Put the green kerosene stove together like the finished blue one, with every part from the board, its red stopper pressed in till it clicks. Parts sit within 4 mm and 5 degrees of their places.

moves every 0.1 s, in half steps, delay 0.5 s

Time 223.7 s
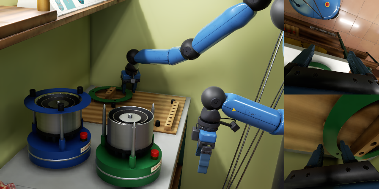C521 R490675707490594532405500468047e562597647 L558659505494600500492500400094e639618507

hold
hold
hold
R500482500
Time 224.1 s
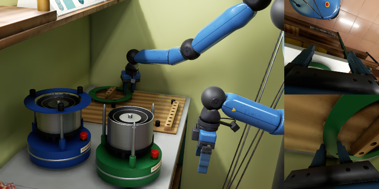C521 R490675707490594532405500468033e562597647 L558659505494600500492500400094e639618507

R500462500
R498446501
R499440496
R495442479500490500500
R487450460500476500500
R485458447501470502500
R482462444501466502500
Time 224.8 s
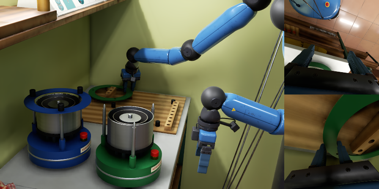C521 R490670707490594532405501468033e563599646 L558659505494600500492500400094e639618507

R483466441500464500500
R483468438498464501500
R483468438498466501500
R485470440498466501500
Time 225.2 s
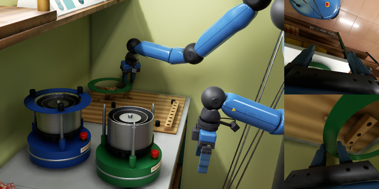C521 R489660702488594531408501460033e565602643 L558659505494600500492500400094e639618507

R485472440498464501500
R486474439498464501500
R487474436500464500500
R487472436500464500500
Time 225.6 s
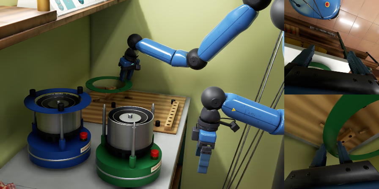C521 R485652689479594527423501437033e568606638 L558659505494600500492500400094e639618507

R487474436498466501500
R488474435498466501500
R490474434498464501500
R490474434498464501500
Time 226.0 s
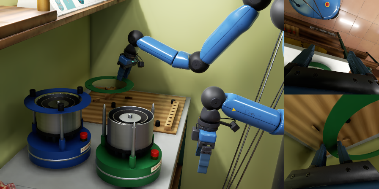C521 R482646676473594520443501418033e570608633 L558659505494600500492500400094e639618507

R489474432497464500500
R490474431497464500500
R490474431498466501500
R492476427498466501500
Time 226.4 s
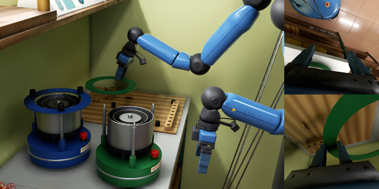C521 R479640660468594511471501404033e570610629 L558659505494600500492500400094e639618507

R493474424500464500500
R493472424499464498500
R492472420497464500500
R494472416498464501500
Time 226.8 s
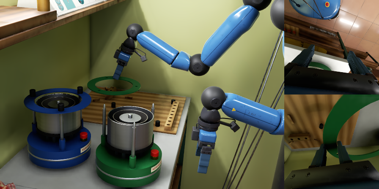C521 R477635647466594503495501400033e569609626 L558659505494600500492500400094e639618507

R497472412498464501500
R497472409497464500500
R500472402499466498500
R501470397499466498500
